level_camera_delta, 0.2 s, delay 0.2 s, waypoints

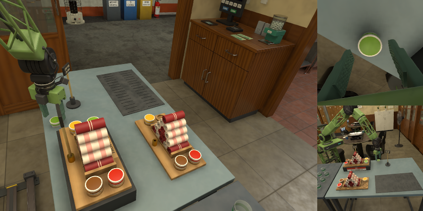R -364 550 609, 0 100 0, 98 0 -20, 62. Base. Camera 595, 6 60 80, 100 -9 0

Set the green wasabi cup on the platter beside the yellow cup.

R500526501500499500500 B500500500
